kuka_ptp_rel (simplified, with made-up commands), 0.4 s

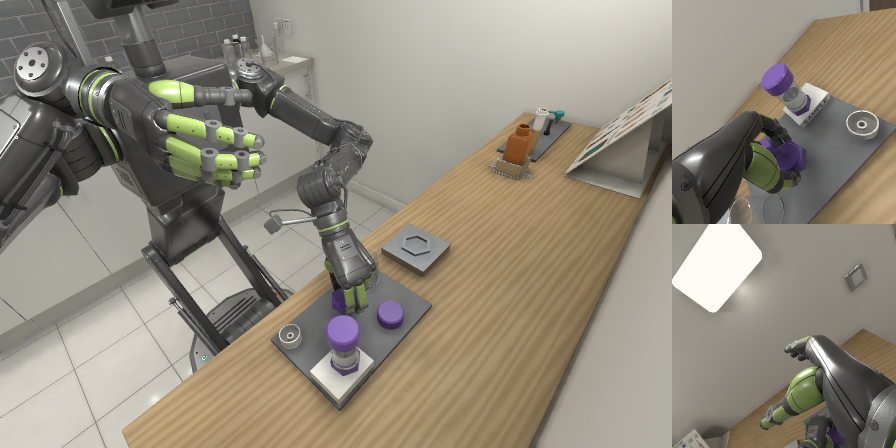R joints 83 49 -43 128 -131 80 -43, 498 -121 1314, 55 81 -22, 81 -58 -11, 96, tips 15 -12 123, 21 106 124, 4 106 125, -13 107 122, -28 104 102. L joints 63 16 -68 93 38 -78 46, 535 -21 924, -1 0 -100, -93 37 1, 42, tips 15 -14 125, 24 -71 125, 7 -71 125, -10 -40 59, -21 -40 53. Torso joints 436. Base. Camera 801 -327 1452, -51 57 -64, 78 63 -7

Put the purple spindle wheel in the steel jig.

R: PTP_REL {A1 0.04, A2 -0.06, A3 -0.03, A4 -0.03, A5 -0.02, A6 0.04, A7 0.00}
L: PTP_REL {A1 3.52, A2 5.25, A3 4.72, A4 5.79, A5 1.22, A6 -10.75, A7 7.88}
L: GRIP(27.5)
L: SET_ring({ring_x -0.4, ring_y -0.8, ring_z -1.1})
L: SET_little({little_x -0.2, little_y -0.6, little_z -1.0})
